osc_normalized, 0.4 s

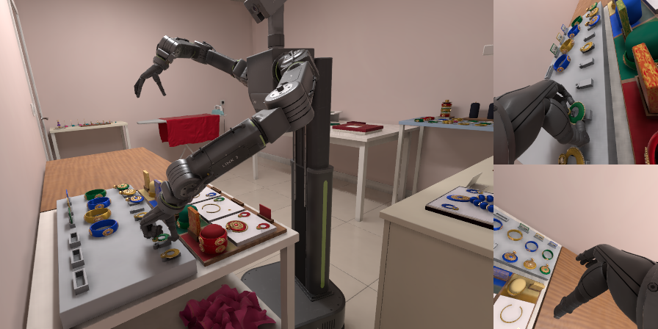R 531 -165 375, 0 0 -100, 100 0 0, 81, tips 13 -10 103, 18 89 104, 3 90 105, -11 90 102, -24 88 86. L 561 370 16, 0 0 -100, -76 65 0, 20, tips 14 -16 90, 14 -61 91, 6 -37 59, -8 -34 53, -18 -34 47. Base. Camera 554 1036 378, -31 -91 -27, -94 34 -5

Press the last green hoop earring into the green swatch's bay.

[0.000, 0.000, 0.000, 0.000, 0.000, 0.000, -1.00, 0.000, 0.000, 0.000, 0.000, 0.000, 0.000, 0.000, 0.000, 0.000, 0.000, 0.000, 0.000, 0.000, 0.000, 0.000, -0.233, -0.163, 0.318, 0.000, 0.000, 0.000, 0.56, 0.000, 0.000, 0.000, 0.000, 0.000, 0.000, 0.000, 0.000, 0.000, 0.000, 0.000, 0.000, 0.000, 0.000, 0.000, 0.000, 0.000, 0.000]
